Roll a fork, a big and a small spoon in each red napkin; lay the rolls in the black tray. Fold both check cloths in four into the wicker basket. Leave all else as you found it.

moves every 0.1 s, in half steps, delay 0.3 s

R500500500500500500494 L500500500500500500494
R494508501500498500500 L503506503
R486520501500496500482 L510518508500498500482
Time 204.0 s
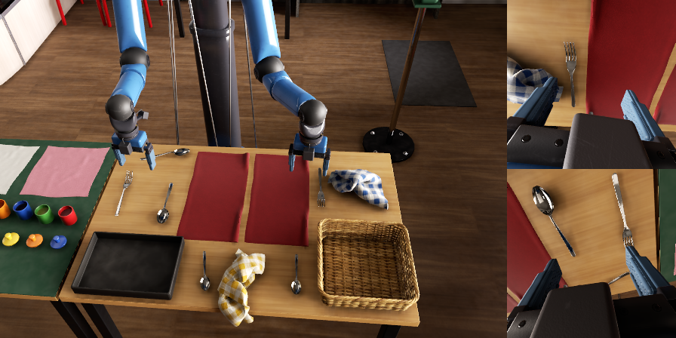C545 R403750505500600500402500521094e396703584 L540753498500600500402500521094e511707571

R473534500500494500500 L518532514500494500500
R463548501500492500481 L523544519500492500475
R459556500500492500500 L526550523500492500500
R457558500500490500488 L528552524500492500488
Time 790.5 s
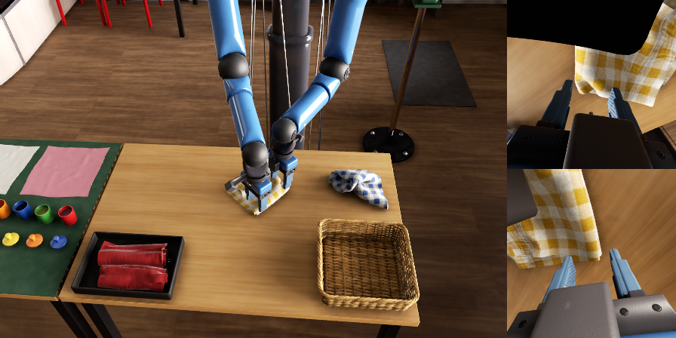C545 R498778484499600506564505423051e483696556 L519778508497600504437495577053e566710572

hold
hold
R502502500 L504502499
R502502501500498498496 L508502498499500502496
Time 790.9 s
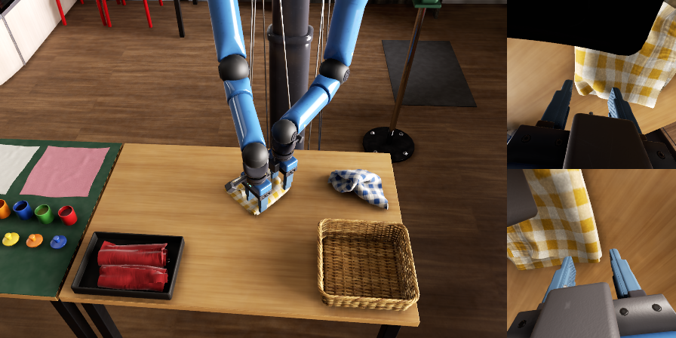C545 R499777484499600506564505423051e483696556 L519777508497600504437495577053e566710572

R504504501 L511504495
R504508501500500500493 L515506492499498502494
R504510501500500500500 L513510493497498505500
R502512501 L509512496
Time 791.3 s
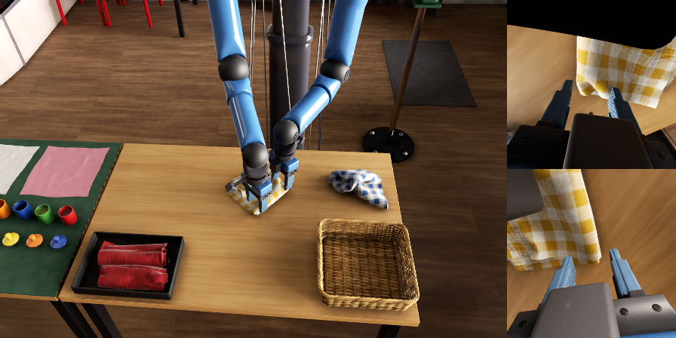C545 R499778484500600506564504424051e483696556 L520778508496600503437495577053e566710572

R502514501 L506514499
R502518501 L502516501
R500518502 L500518502
R500518502 L500518500500500500497
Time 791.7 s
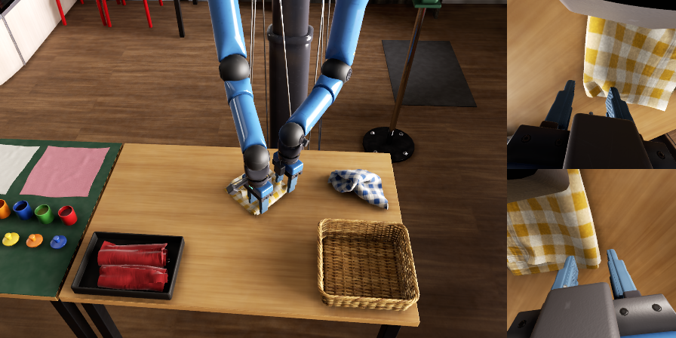C545 R500780485500600506564504424044e483695555 L523780506493600502436494577047e568711573

R500514500 L500514500
R500510500 L500510500500500500497
R500508500 L500506500500500500497
hold
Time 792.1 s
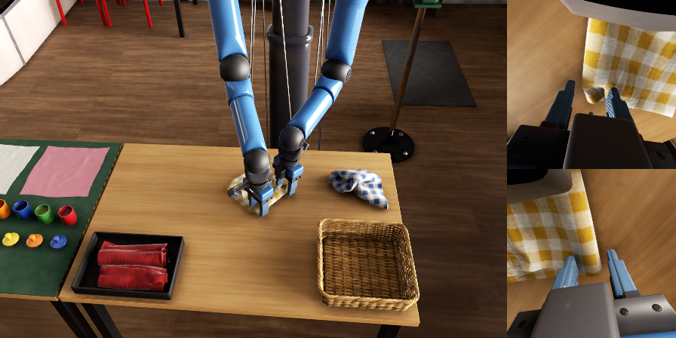C545 R500785485500600506564505424044e484694553 L523784507494600502436494577047e568711572

hold
R500498500
hold
hold
hold
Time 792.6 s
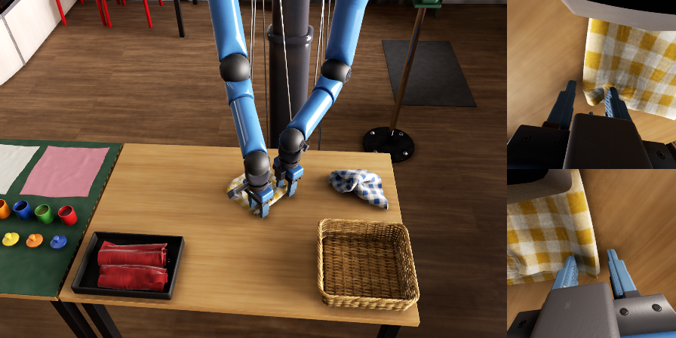C545 R500786485500600506564504424044e484693552 L523785506493600502436494577044e567710572

R500504500 L500504500
R500508502 L500510500
L500512500
R500502500 L498510500
R500504500 L498508500
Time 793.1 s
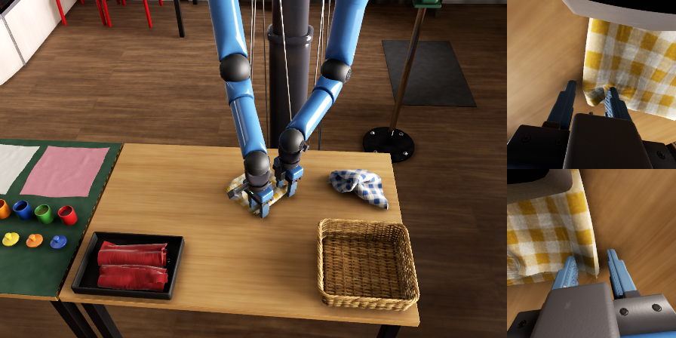C545 R500786485500600506564504424044e484692552 L523786507493600502436494577044e567710572

R500504500500500498492 L500508500500500500494
R499504502 L499508502
R495504503500500500486 L497508505500500500488
R495504505 L495506505
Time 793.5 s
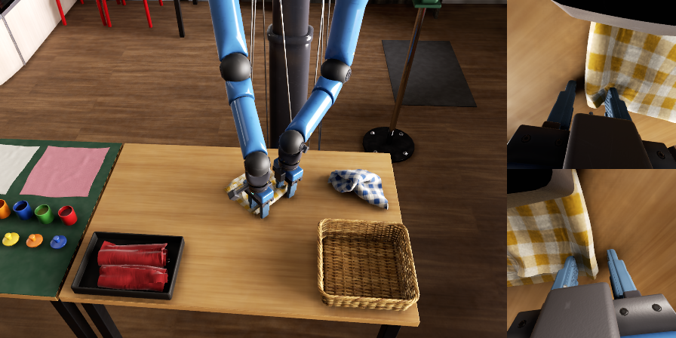C545 R500787485500600505564504424044e484692551 L523787506493600502436494577044e567710571

R495504505500500500485 L497508505500500500494
R495504505 L498508507
R495506505500500500494 L498508507500500500493
R493508506 L496508507
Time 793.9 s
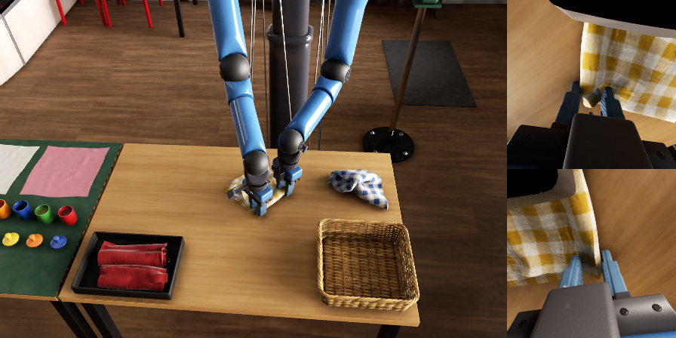C545 R499787486500600505564504424025e484693552 L522787507493600502436494577027e567710572

R494508508500500498492 L496508507500500498492
R494508508 L496508509
R492508510502500500494 L496510509500500498493
R492508510 L496510509
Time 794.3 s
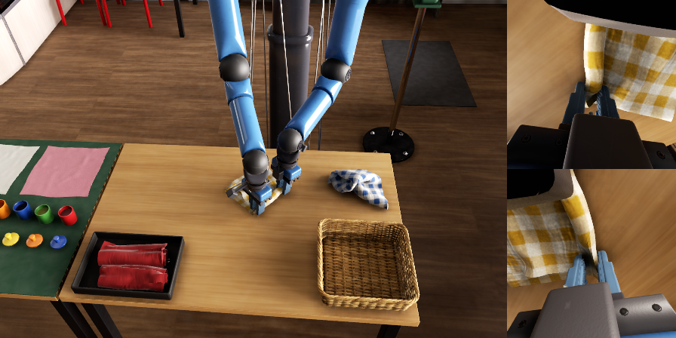C545 R499787486500600504565503424015e483695555 L521787508493600502436494577015e567710572

R492508508502500500495 L498510509502500500494
R492508508502500500495 L498510509502500500494
R490510509 L496510509502500500495
L498508509501500498495
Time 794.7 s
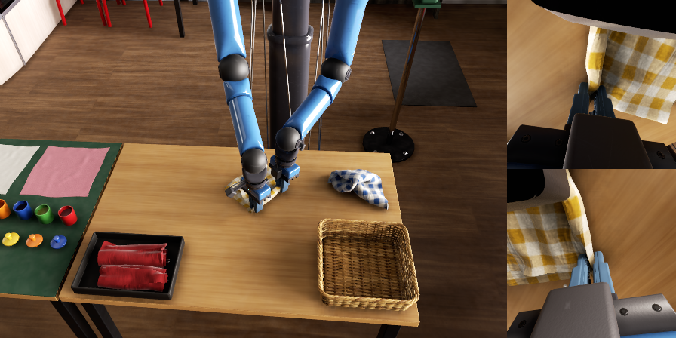C545 R498787488500600505565503424008e482696556 L520787509493600501436494577011e567711573

R495508505 L499510506501500498495
hold
hold
hold
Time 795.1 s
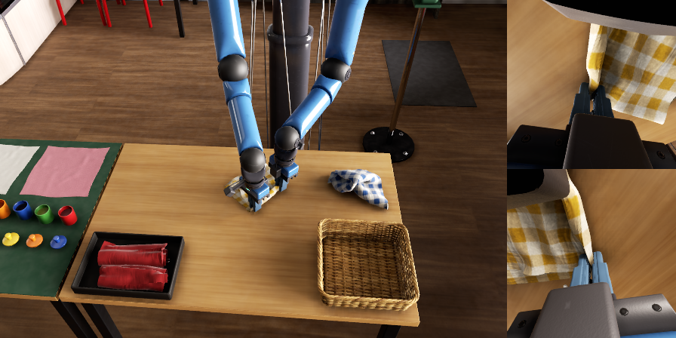C545 R497787488500600505565503424008e482697557 L519787510493600502436494577010e567711573

R493500506498502500500 L499502506500500498500
R490492509496502499500 L498492509497502495500
R488482511495502495500 L498482511496502493500
R488472511492502494500 L498474511496502491500
R490466511491500496500 L498468507493502489500
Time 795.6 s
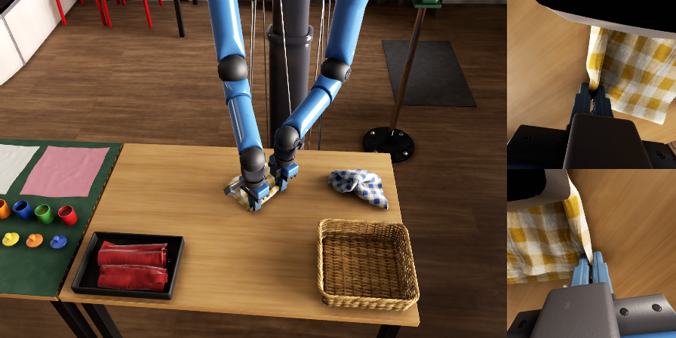C545 R497786489500600504564503423007e481700561 L519786511494600501436495577007e567711574

R490466509491500496500 L499466506493500489500
R490468509491502496500 L499466504494500491490
R490468509490504494500 L499468502494504491500
R490468509492504494500 L499468502494504491500
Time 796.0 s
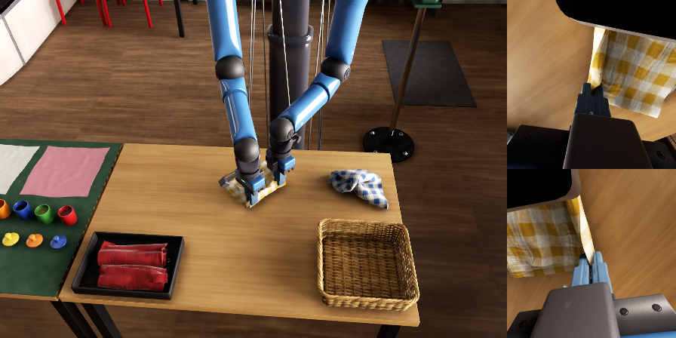C545 R494780492504600498563496423007e478705571 L518780512500600496437503578004e568711577

R489468507490504494500 L499466502491504490500
R489468507490508494500 L500468502491508490500
R490468509490510494500 L502468500492510492500
R489466507488510495500 L501468498490510492500
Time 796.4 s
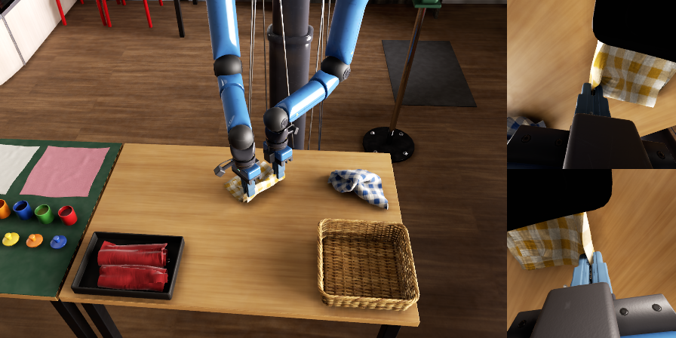C545 R493773493508599492561489422007e476707577 L518773513506599491439510578004e567711577

R489468507488512495500 L501468496489512490500
R487468507488514493500 L501466496489514490500
R487466507488516493500 L501466494488514493500
R487468507488516493500 L502468491488516493500
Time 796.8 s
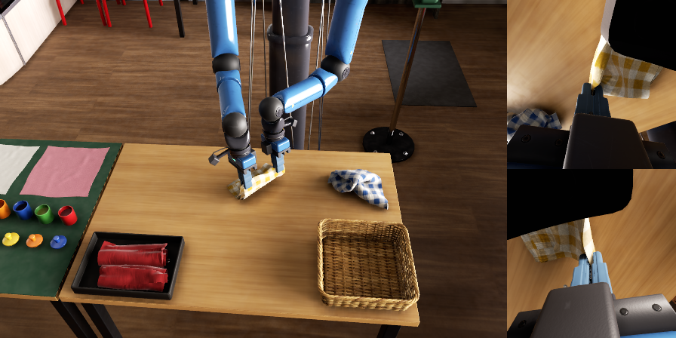C545 R491766495511598483555480419007e474710585 L517766512511598483445520581004e568712579

R489468505488516495500 L502468491488518493500
R490468502488518495500 L502468491488518493500
R492468502488520495500 L503470489488518495500
R494470501488520495500 L503470489488518495500
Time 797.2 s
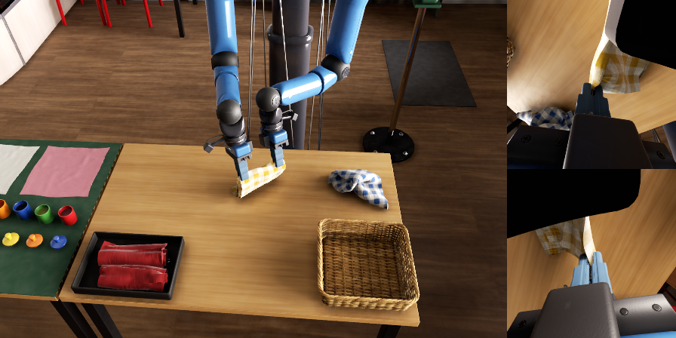C545 R488758498515595472543468415007e473712594 L517758510514595472457532585004e568712580

R498470499487518497500 L503470487488518495500
R497470497487518499500 L502470483489520497500
R499470496489520498500 L504470481489520497500
R501472494489520497500 L505470476489518497500
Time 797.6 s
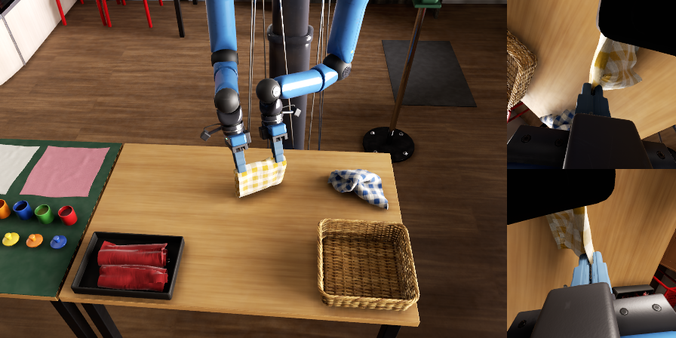C545 R487752498514592463531461413007e472712598 L517752508513592462469540586004e569712582

R500472492489520498500 L506470472489518498500
R500472490490520500500 L505470470489520498500
R501472487489518498500 L507472468489520498500
R503472487489518498500 L508472465489518498500
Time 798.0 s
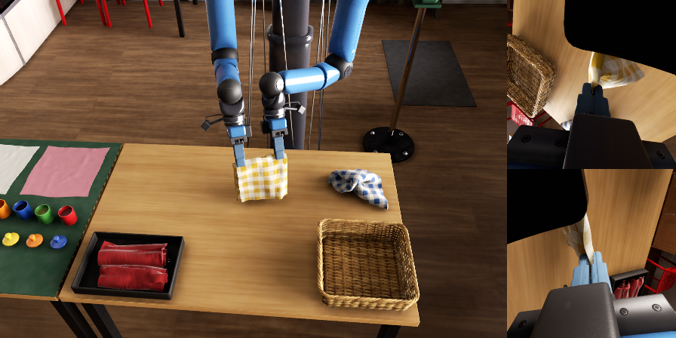C545 R487744497509588452516452414007e472712602 L518744503508588452484548586004e571712583

R503472485490518500500 L508472463489518498500
R503476485492518500500 L506474466492516500500
R503480487494516499500 L507478470494514499500
R502486491494510499500 L507484476494510499500
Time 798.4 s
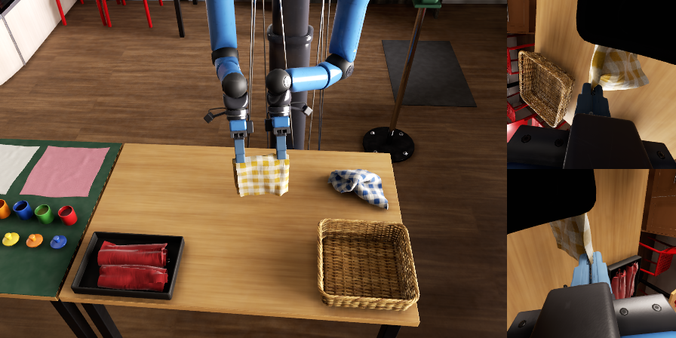C545 R487738494502583445504445417007e472712602 L519738496502584445497555583004e572712583

R501490494496508499500 L505490485496508499500
L502494493498504499500
hold
R498500500
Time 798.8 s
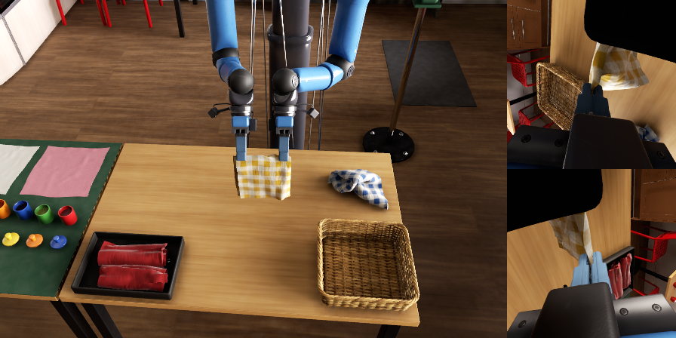C545 R488734492497580441495441420006e473712600 L520734490496581441505559581004e572712582

hold
L502500500
hold
hold
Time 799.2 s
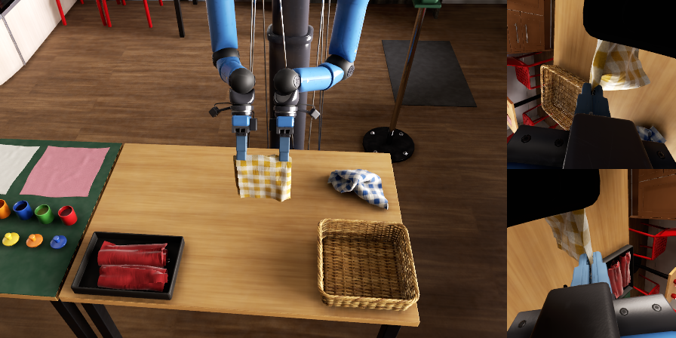C545 R488733491497580440494440420006e473712600 L520733489495580441506559580004e572712582

hold
hold
hold
hold
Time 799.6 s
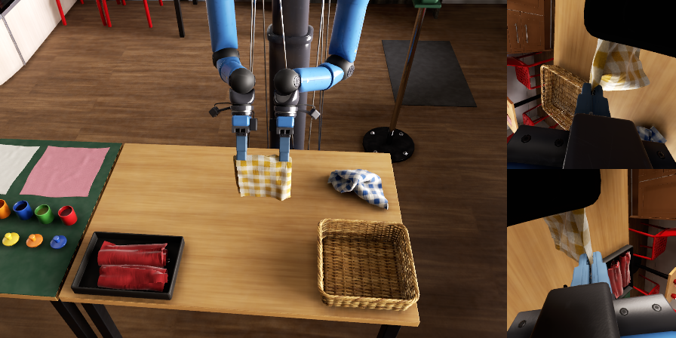C545 R488733491497580440494440420006e473712600 L520733489495580441506559580004e572712582

hold
hold
hold
hold
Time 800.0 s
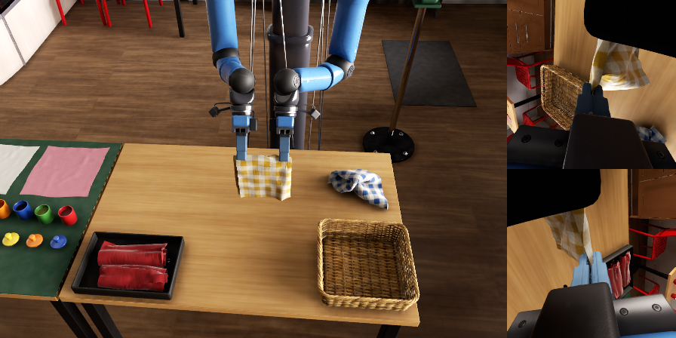C545 R488733491497580440494440420006e473712600 L520733489495580441506559580004e572712582

hold
hold
R498498490499502502500 L502496489498500500500
R499494478497502503500 L502492475496502501500
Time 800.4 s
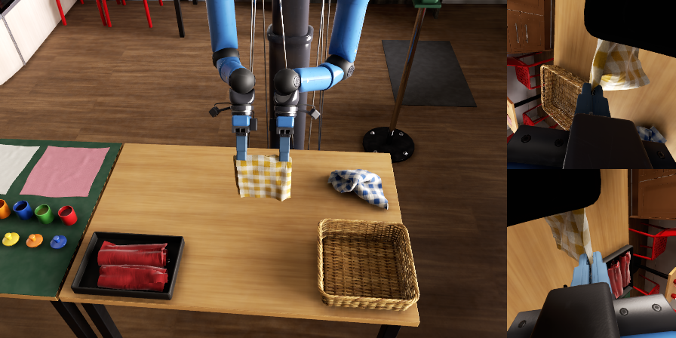C545 R488733491497580440494440420006e473712600 L520733489495580441506559580004e572712582

R499490463494504501500 L503490460494504499500
R499488455492506500500 L502488450492504500500
R501486452490506502500 L503486446490504500500
R501486452490504502500 L504486448490504500500
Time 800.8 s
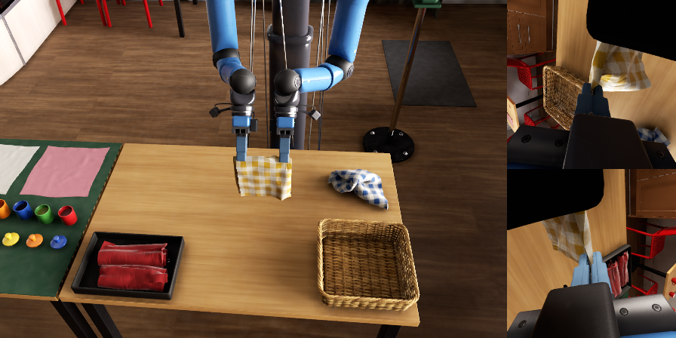C545 R488732488495579439493439421006e474712596 L520732485494579439507561579004e570712579

R501486452492504502500 L502486448490504500500
R499488455492506502500 L502486448490504502500
R499488455490506500500 L502486448492504502500
R501488452490504500500 L504488448492504500500
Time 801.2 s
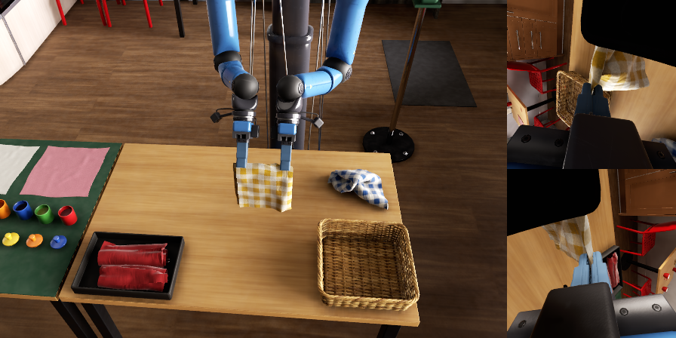C545 R489729477492575434491433426006e476711589 L520729473492575434509567574004e568711574

R501490452492506502500 L504488448490504500500
R499492455492506502500 L502490448492504502500
R499490455492504502500 L502490448492504502500
R501492454492504502500 L502490450492504500500
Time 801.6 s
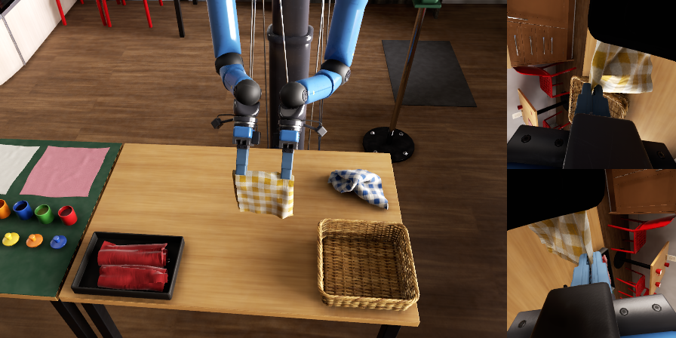C545 R489727468490570430489429431006e477709584 L520727463489571430511571570004e566710570

R501494454494504501500 L504492450492504500500
R501494454494504501500 L502492450492504502500
R499492455494506501500 L502492450494504501500
R499492455494506501500 L502492450494504501500
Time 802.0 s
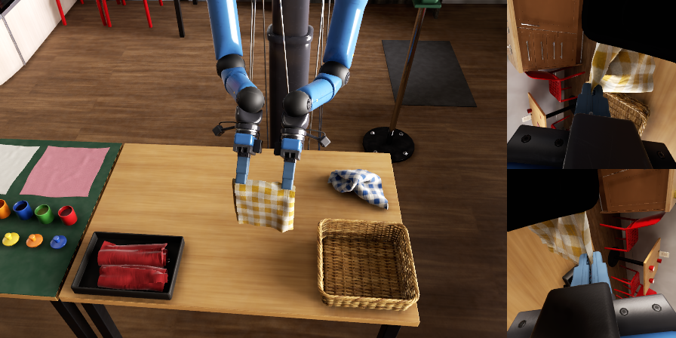C545 R489725457486566426487424436006e479706574 L521724451485566426513575564004e564707562

R502494456494504501500 L502492450494504501500
R502494456494504501500 L502492450494504501500
R502494456495504503500 L502492450494504501500
R499494455497504503500 L503494452494502501500
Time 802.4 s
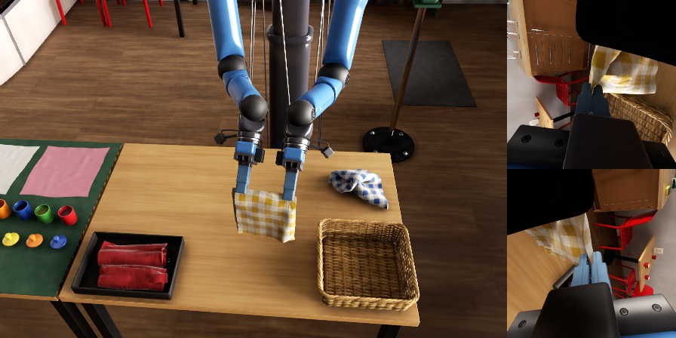C545 R489723448483563424485422439006e481703568 L521723441483563424514578561004e563705556

R501496454496504501500 L503494452494502501500
R502496456496504501500 L503494452496504501500
R502496456496504501500 L503494452496504501500
R500496457494504501500 L503496452495504503500
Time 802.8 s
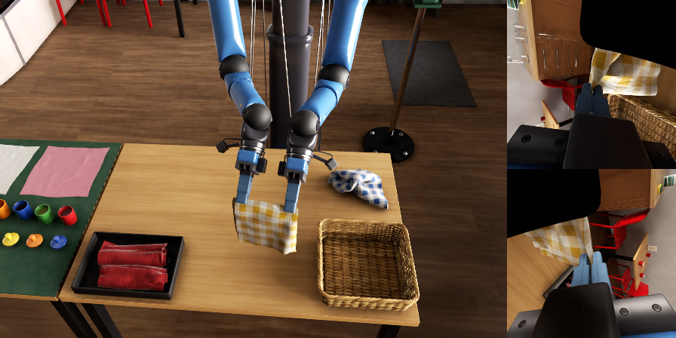C545 R490722438480559422485420443006e483699560 L521722430480559422515581557004e562702549

R499498463 L502496456
R501500469496502501500 L502496465496502501500
R500498475 L502496473496502501500
R500498484498502500500 L502498481
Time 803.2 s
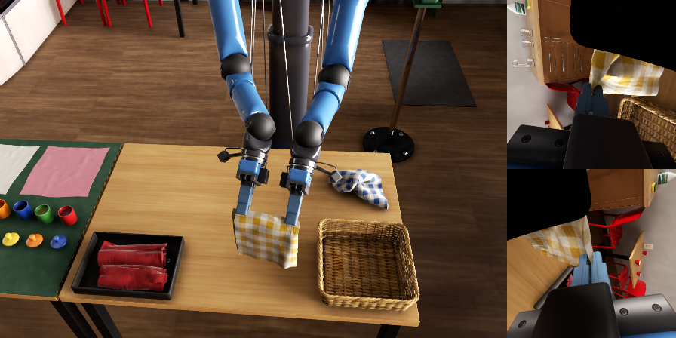C545 R490721428477556420484417446006e485693552 L521721419477556421516583554004e561697541

hold
hold
hold
R498500500
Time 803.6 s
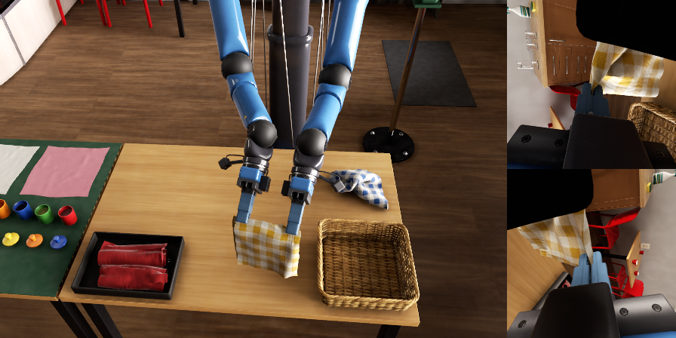C545 R491720422476554420484416448006e486688547 L521721412475555420516584552004e560693535

hold
B500507507
B500520521
B499534535
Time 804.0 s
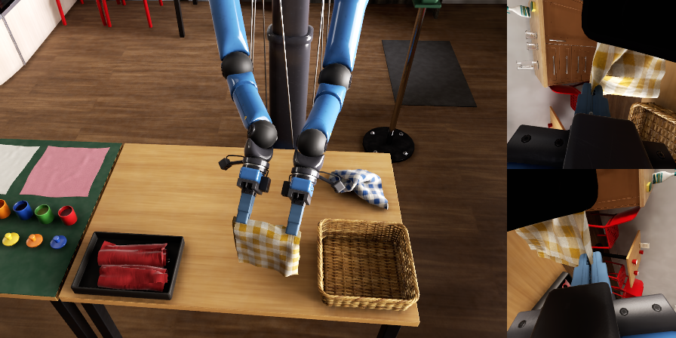C545 R491720422476554420484416448006e486688547 L521721412475555420516584552004e560693535

B499543544
B498547548
B498544545
B499535536
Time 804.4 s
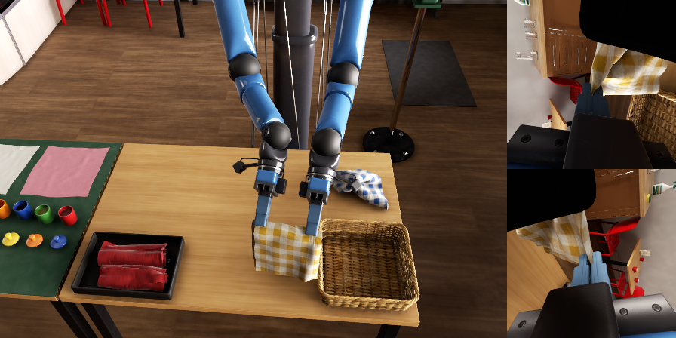C545 R507721419482555418486416447006e498688543 L538720411481555419514584553004e573693536

B500520522
L480494501499500496500
hold
hold
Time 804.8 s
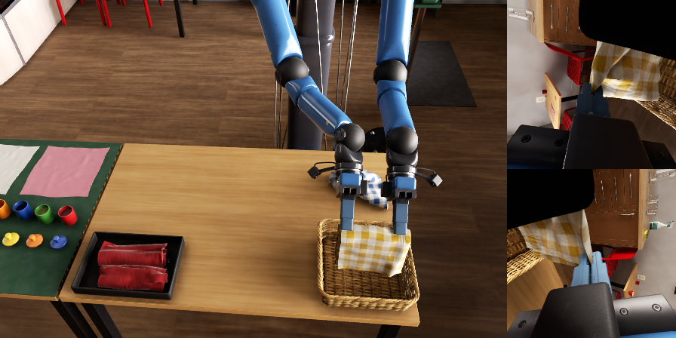C545 R562720416492554416495416446006e531688537 L594721413491554417504584554004e606693542

hold
hold
R513498503
hold
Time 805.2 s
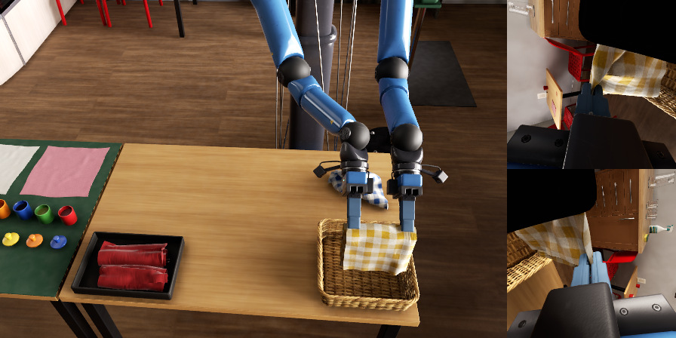C545 R558721416493555416494416446006e529688537 L589720413492555417506584554004e604693541

L499498502
hold
hold
R500500500 B500500500
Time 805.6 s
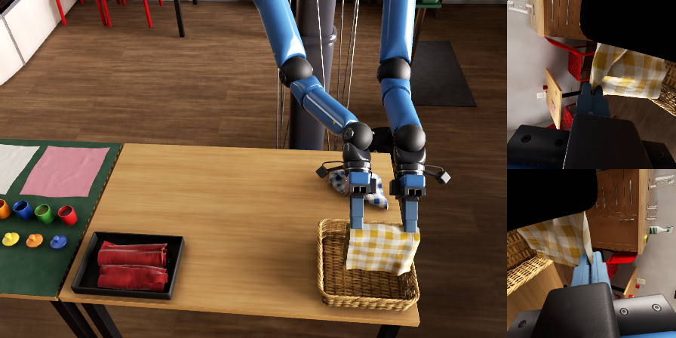C545 R561720416493554416495416446006e530688537 L593721413492554416505584554004e605693541

hold
hold
R500496502 L502498501
Re500512500 Le500510500
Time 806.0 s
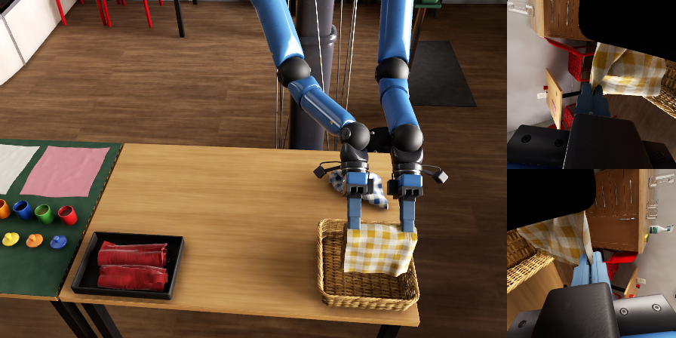C545 R560721416493555416494416446006e530688537 L592721413492555417505584554004e605693542

Re500520500 Le500518498
Re500524500 Le500522498
Re501526498 L500496500e499524496
R502496500e501530498 Le501530496
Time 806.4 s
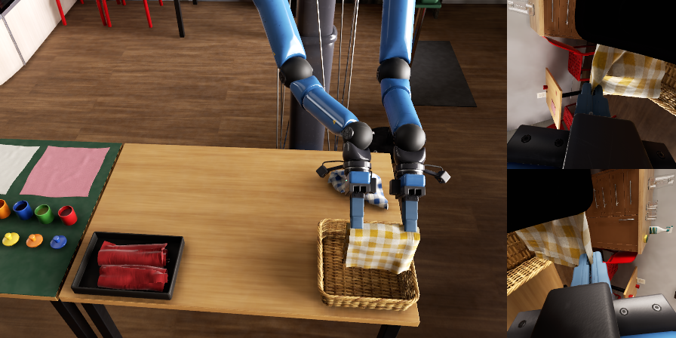C545 R561721416493554416495416446006e530690537 L593721413492555417505584554004e605696542

Re501532498 Le501532494
Re501534496 Le501532494
Re501534496 Le500532492
Re503534495 Le500532492
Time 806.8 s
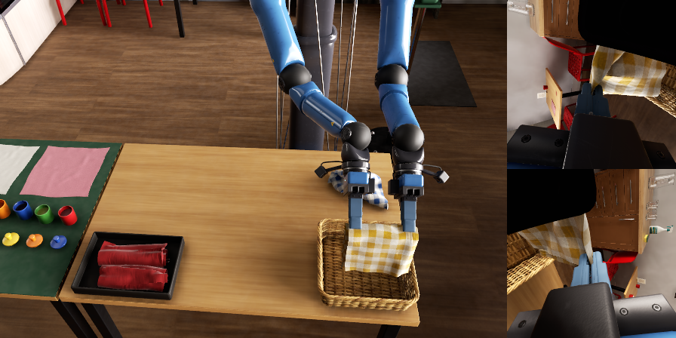C545 R560720416493555416495416446006e530695537 L592721413492554417505584554004e605700541

Re503534495 Le500532492
Re502534493 Le500532490
R500498500e502532493 Le500532490
Re504532493 Le500530490
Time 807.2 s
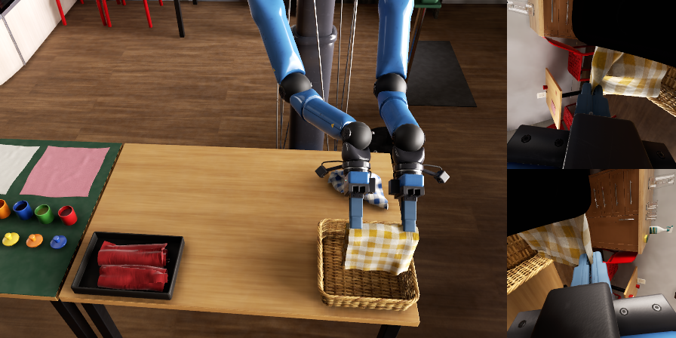C545 R560720416493555416495416446006e531704536 L592721413492555417505584554004e605709539

Re502528493 Le500528490
Re502524493 L500498500e500522490
R500500500e503518495 Le500518492
Re501514496 Le501514496
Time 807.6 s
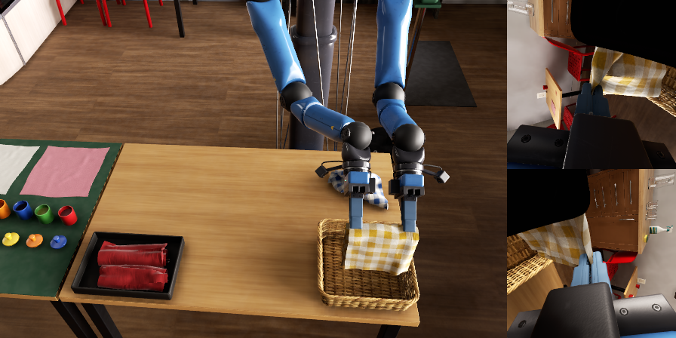C545 R561720416493554416495416446006e531710535 L592721413492554417505584554004e605714537

L500500500
Re500506498 Le500506498
hold
L500500502
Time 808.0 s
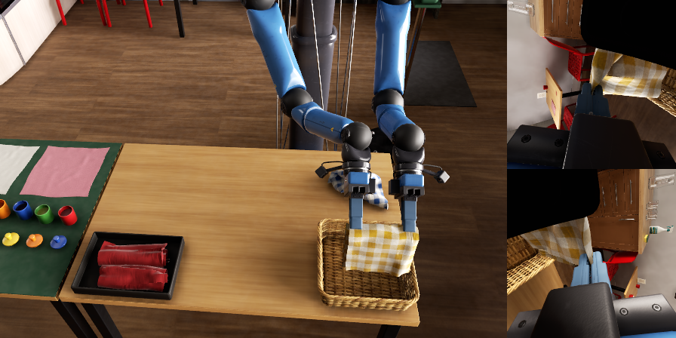C545 R561721416493555416495416446006e532714533 L592720413492554416505584554004e604719536

hold
hold
hold
hold
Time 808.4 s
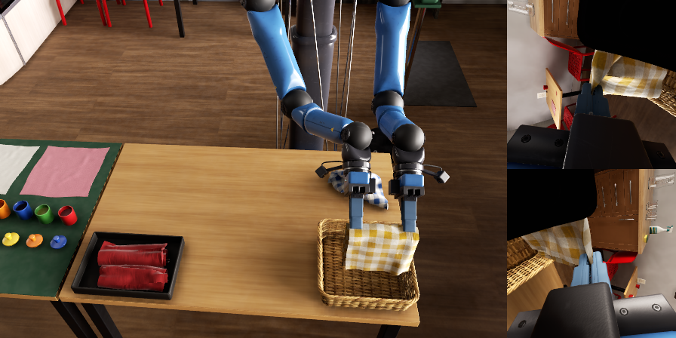C545 R561720416493554416495416446006e532715533 L592720413492554416505584554004e604719535

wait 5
R498504500 L500504500
R498516500e498518500 L500516500e500516500
R500532500e500534500 L500532500e500534500
R500542500e500544500 L500542500e500544500
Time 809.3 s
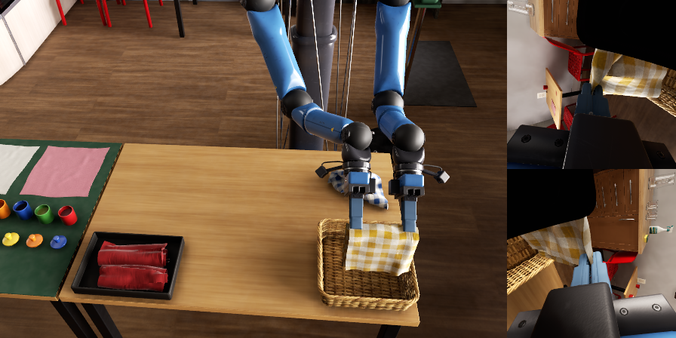C545 R561721416493554416495416446006e532715533 L592721413492554416505584554004e604720536

R500542500e500544500 L502544500e500544500
R500538500e500542500 L500538502e500542500
R500524502e500530500 L500524502e500530498
R499508502
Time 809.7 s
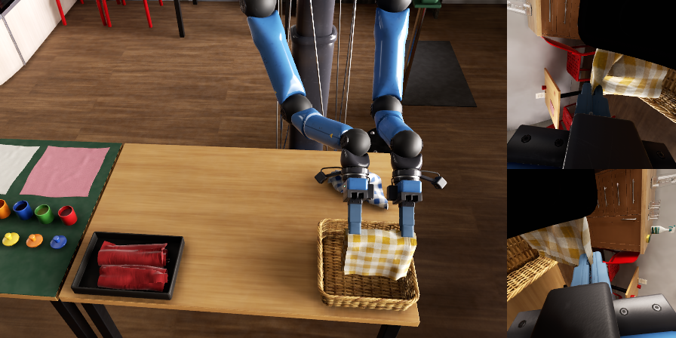C545 R560727416493554416495416446006e532721533 L592727413492554417505584554004e604726536

hold
hold
hold
hold
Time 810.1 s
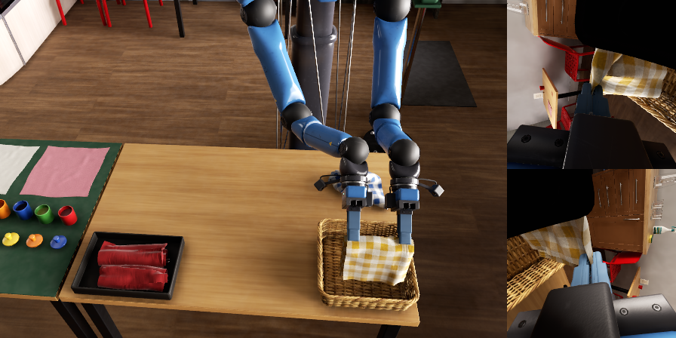C545 R561733416493554416495416446006e532727533 L592733413492554417505584554004e604732535

hold
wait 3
R499506496 L499506496
R496512493 L496512493
R495516489 L495518489
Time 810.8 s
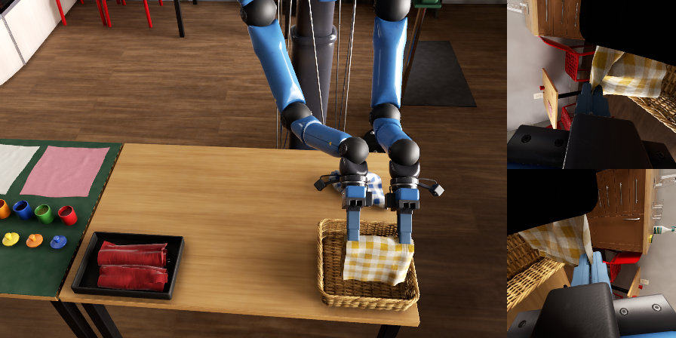C545 R560733416493554416495416446006e532727533 L592733413492554417505584554004e604732536

R495522487 L494520485
R494522485 L492522485
R494520485 L492520485
R494518483 L494518485
